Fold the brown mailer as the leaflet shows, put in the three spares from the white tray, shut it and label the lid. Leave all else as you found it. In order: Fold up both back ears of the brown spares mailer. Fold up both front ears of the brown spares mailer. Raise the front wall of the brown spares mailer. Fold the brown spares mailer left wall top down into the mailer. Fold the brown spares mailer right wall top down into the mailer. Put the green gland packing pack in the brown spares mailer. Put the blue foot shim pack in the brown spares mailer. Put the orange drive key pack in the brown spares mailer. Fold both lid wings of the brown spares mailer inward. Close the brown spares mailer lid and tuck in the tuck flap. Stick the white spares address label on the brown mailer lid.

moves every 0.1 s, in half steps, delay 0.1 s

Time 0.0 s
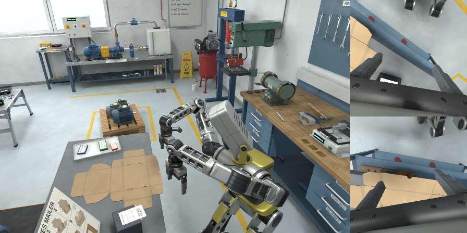C527 R482720557500600500556500417110e530666610 L497706472500600500556500417110e556664433

hold
R500498500 L500498500
R500490500e500490500 L500490500e500490500
R500478500e500476500 L500478500e500476500
R500468500e500466500 L500466500e500466500
R500460500e500462500 L500460500e500462500
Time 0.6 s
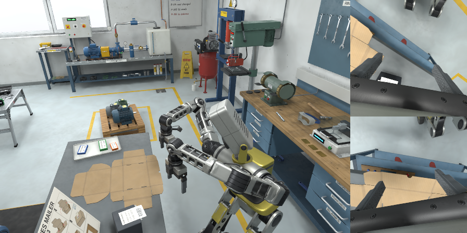C527 R482717557500600500556500417110e530664610 L497704472500600500556500417110e556662433

R500450500e500458500 L500452500e500458502
R500448500e502456500 L500448500e500456502
R500456500e500456500 L500454500e500456502
R500458500e500458500 L500456500e500456500
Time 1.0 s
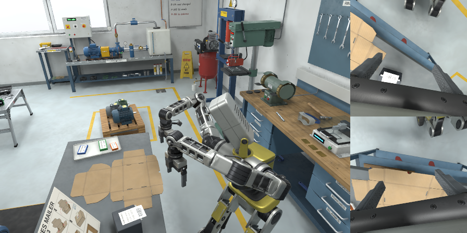C527 R482707557500600500556500417110e531655610 L497694472500600500556500417110e556653433

R500456500e500458500 L500458500e500458500
R500458500e500458500 L500460500e500460500
R500460500e500460500 L500460500e500460500
R500462500e500460500 L500462500e500460500
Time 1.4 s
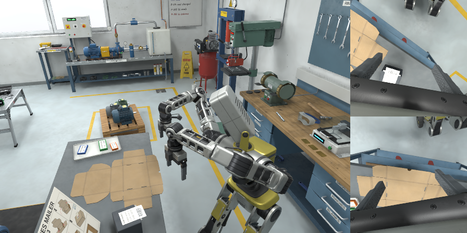C527 R482697557500600500556500417110e531646610 L497684472500600500556500417110e556643433

R500460500e500460500 L500460500e500460500
R500462500e500460500 L500460500e500460500
R500460500e500460500 L500460500e500460500
R500460500e500460500 L500460500e500460500
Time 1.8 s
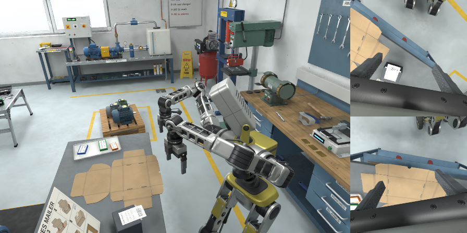C527 R482689557500600500556500417110e531637610 L497675472500600500556500417110e556635433

R500460500e500460500 L500460500e500460500
R500460500e500460500 L500460500e500460500
R500462500e500460500 L500462500e500460500
R500460500e500460500 L500462500e500460500
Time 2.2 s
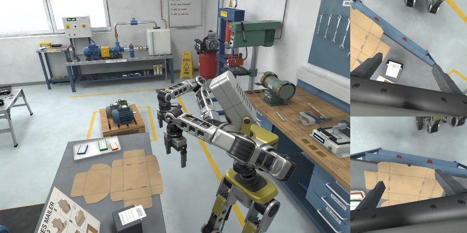C527 R482680557500600500556500417110e531628610 L497667472500600500556500417110e556626433

R500460500e500460500 L500460500e500460500
R500462500e500460500 L500462500e500460500
R500466500e498462500 L500466500e500462498
R500474500e499464502 L500472500e499464496
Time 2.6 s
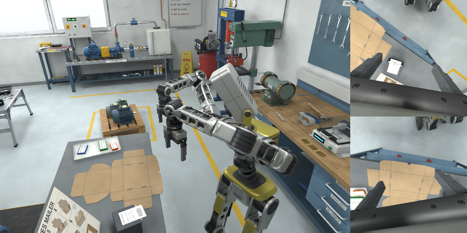C527 R482671557500600500556500417110e531619610 L497658472500600500556500417110e556617433

R500482500e499476502 L500482500e499476496
hold
hold
hold
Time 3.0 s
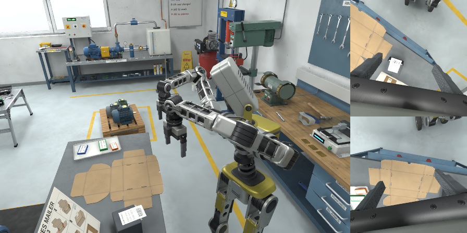C527 R482668557500600500556500417110e530614610 L497654472500600500556500417110e556612433

hold
hold
hold
B500500496
B500500490
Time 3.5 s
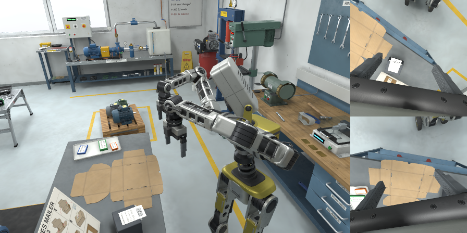C527 R482667557500600500556500417110e530614610 L497654472500600500556500417110e556612433

R500500500 B500500484
B500500478
B500500472
R501500502 B500500466
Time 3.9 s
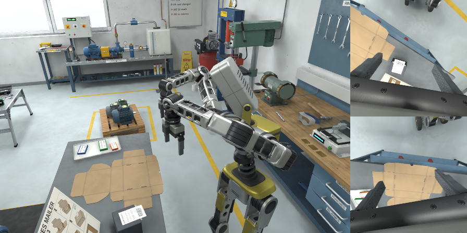C527 R484668563500600500552500414110e535614613 L495654477500600500552500414110e553612434

B500500460
L499500503 B500500454
B500500448
B500500444
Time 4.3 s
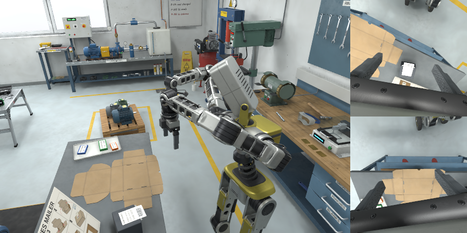C527 R492668576500600500540500408110e547614619 L491654490500600500540500408110e544612439

B500500439
B500500435
R501500502 B500500431
B500500428
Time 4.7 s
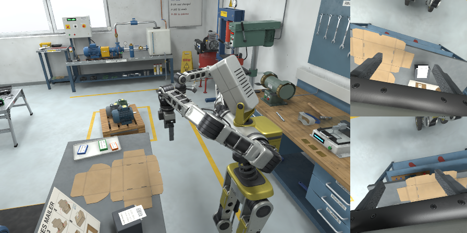C527 R506668593500600500522500402110e568614625 L488654509500600500522500402110e531612449

B500500424
B500500422
B500500419
B500500418
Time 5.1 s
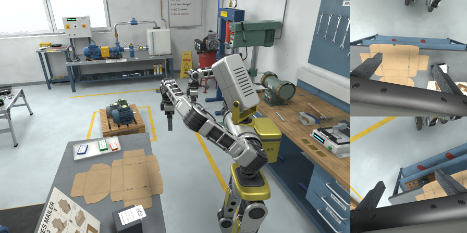C527 R527668611500600500499500400110e594614627 L490654532500600500499500400110e518612464

B500500416
B500500415
B500500415
B500500416
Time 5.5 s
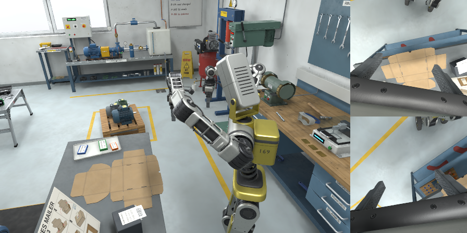C527 R554668623500600500474500404110e623614622 L499654557500600500474500404110e508612484

B500500416
B500500417
B500500419
B500500421
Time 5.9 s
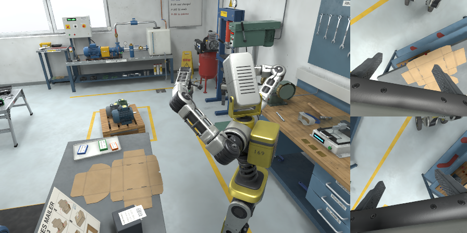C527 R583668629500600500450500413110e649614610 L513654578500600500450500413110e504612505

B500500423
B500500426
B500500429
B500500433
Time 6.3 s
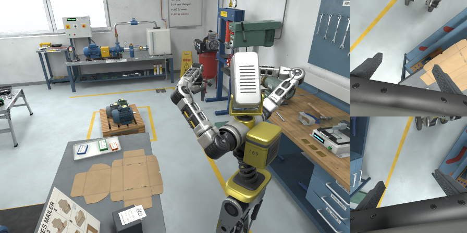C527 R610668627500600500432500427110e670614593 L530654594500600500432500427110e504612525

B500500438
B500500442
B500500447
B500500452
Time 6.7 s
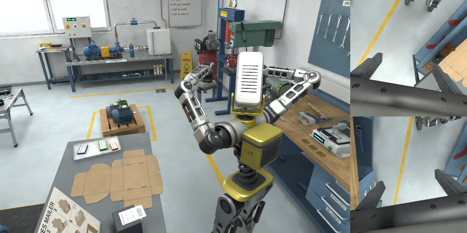C527 R631668621500600500419500441110e684614576 L546654603500600500419500441110e508612541

B500500458
R498500501 B500500463
B500500469
L498500501 B500500475
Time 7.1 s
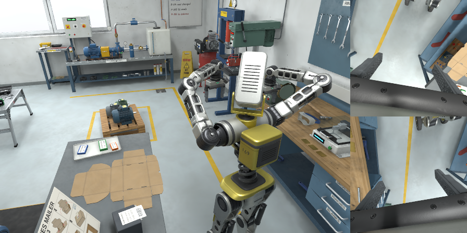C527 R644668615500600500413500451110e692614563 L558654608500600500413500452110e513612552

B500500482
B500500488
R498500501 L497500499 B500500494
B504500498
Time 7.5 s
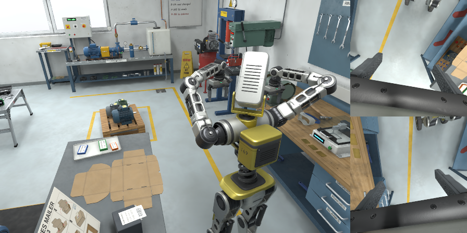C527 R649668612500600500410500456110e695614557 L562654610500600500410500456110e515612556

B512500500
B523500500
B534500500
B544500500
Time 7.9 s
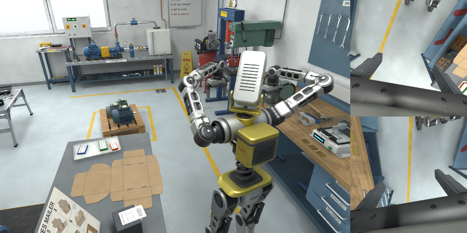C527 R646667618500600500410500456110e692614561 L559654615500600500410500456110e513612561

B552500500
B558500500
B562500500
B565500500
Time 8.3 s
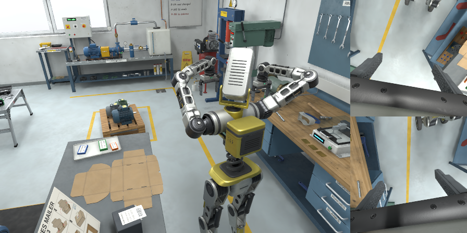C527 R636668639500600500410500456110e683614581 L549654636500600500410500456110e503612580

B567500500
B566500500
B563500501
B558500501
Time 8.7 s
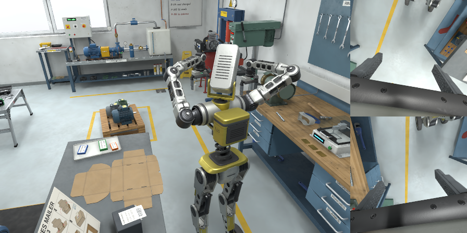C527 R623668666500600500410500456110e670614607 L536654663500600500410500456110e491612606

B552500500
B544500500
B535500500
B525500500
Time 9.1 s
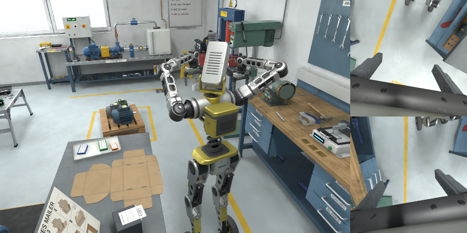C527 R613668685500600500410500456110e660614628 L526654682500600500410500456110e480612627

B515500500
B505500501
B500500505
B499500513
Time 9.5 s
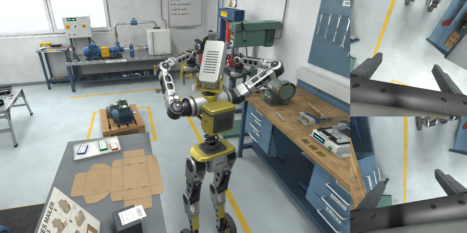C527 R610668690500600500410500456110e657614634 L524654687500600500410500456110e477612634

B500500521
R496500501 B500500528
L498500501 B501500535
B501500543
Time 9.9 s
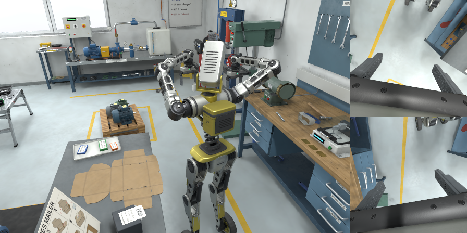C527 R603668694500600500414500450110e654614640 L517654684500600500414500450110e475612629

B500500549
R499500502 L498500501 B500500555
B500500560
R498500500 B500500566
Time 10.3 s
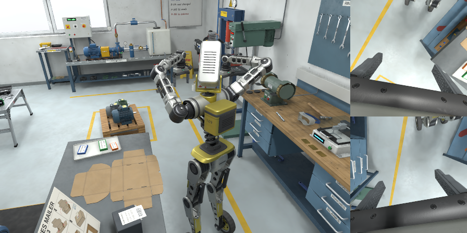C527 R586667701500600500423500437110e645614655 L503654678500600500423500437110e470612617

B500500570
L498500498 B500500574
B500500577
B500500580
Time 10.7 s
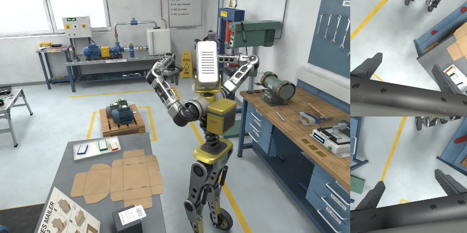C527 R561668706500600500438500422110e629614673 L485654665500600500438500422110e466612599

B500500582
B500500583
B500500583
B500500583
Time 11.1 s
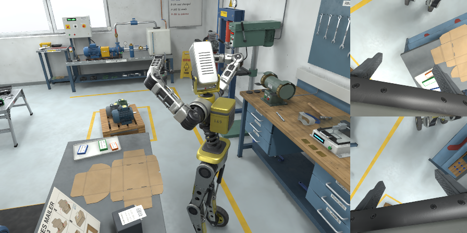C527 R532668704500600500459500409110e606614690 L468654646500600500459500409110e466612578

B500500582
B500500580
B500500578
B500500575
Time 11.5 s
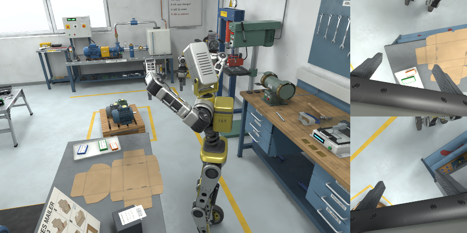C527 R505668696500600500483500401110e580614700 L456654624500600500483500401110e471612557

B500500571
B500500566
L502500501 B500500561
B500500556
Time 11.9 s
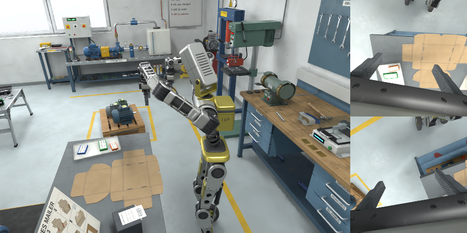C527 R483668684500600500504500400110e555614704 L451654603500600500504500400110e480612541

B500500550
B500500544
R501500502 B500500537
B500500530
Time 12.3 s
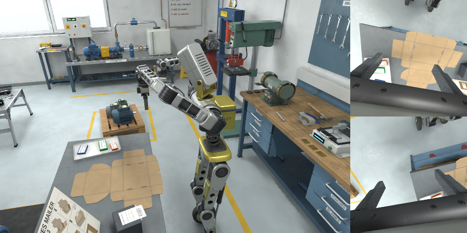C527 R470668673500600500519500402110e537614703 L451654589500600500519500402110e489612530

B500500522
L500500503 B500500515
R501500502 B500500507
hold
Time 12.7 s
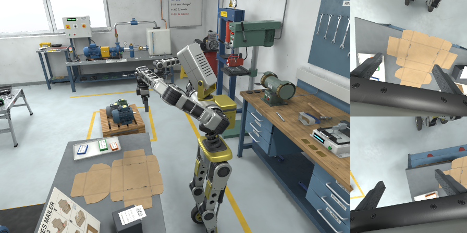C527 R465667668500600500525500403110e529614702 L451654583500600500525500403110e493612526

hold
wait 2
E504501
E521504
E551510
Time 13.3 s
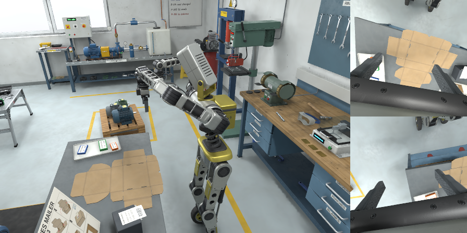C527 R466667668500600500525500403110e529614702 L451654583500600500525500403110e493612526

E585517
E614523
E632526
E637527
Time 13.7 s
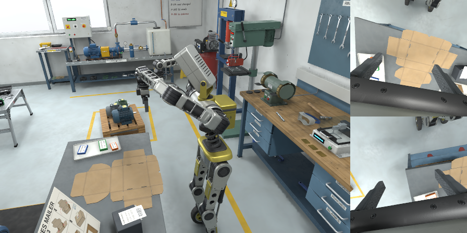C527 R466667668500600500525500403110e529614702 L451654583500600500525500403110e493612526

E628525
E606521
E573514
hold
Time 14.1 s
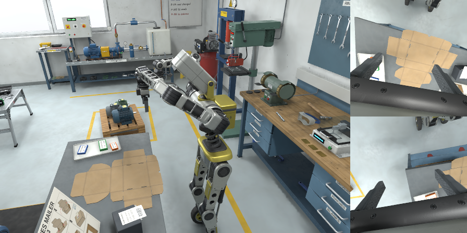C527 R466667668500600500525500403110e529614702 L451654583500600500525500403110e493612526

hold
hold
hold
hold
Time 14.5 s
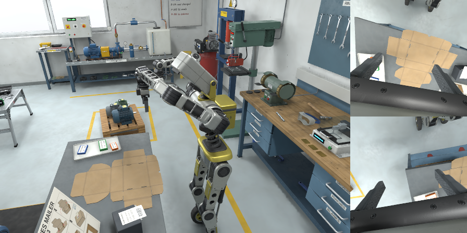C527 R466668668500600500525500403110e529614702 L451654583500600500525500403110e493612526

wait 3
L499504497501502498500
L498510490503504497500
L494518484505508498500e489522474
L492524477508510497500e482534466
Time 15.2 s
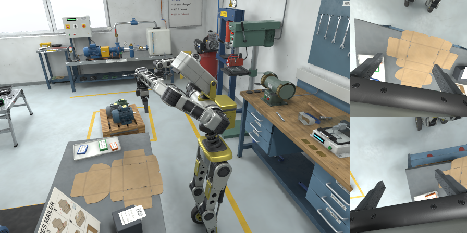C527 R466668668500600500525500403110e529614702 L450656582501600502523501403110e493613525

L492532473509512495500e483542458
L491538466511514494500e484548452
L489546459513516495500e485560444
L490554452515518496500e487570438
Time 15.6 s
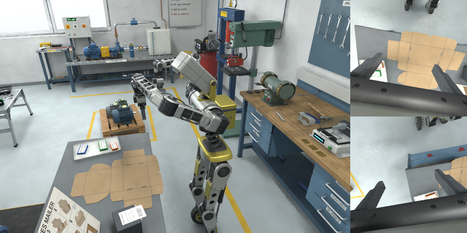C527 R466668668500600500525500403110e529614702 L448663575505599509513508401110e489622516

L490562446515518496500e493580434
L493568440516516498500e501586431
L495574435515514500500e510596430
L498578428514512502500e520596432
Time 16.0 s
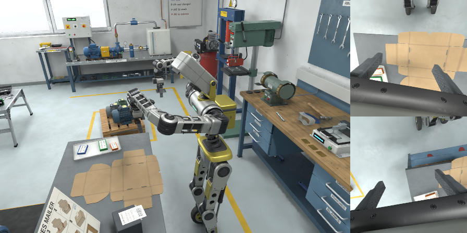C527 R465668668500600500525500403110e529614702 L446677563509598520500520402110e487639502

L504584424511510505500e533596432
L510586420508510506500e545596436
L516586416506508507500e553592442
L523586414502504505500e562582446
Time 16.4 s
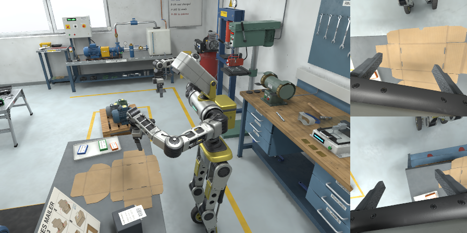C527 R465667668500600500525500403110e529615702 L447695546508596527492528404110e494660487

L531584413498504506500e569572451
L536578415495504507500e573562457
L542572418491504505500e575554462
L543564420490502504500e572542470
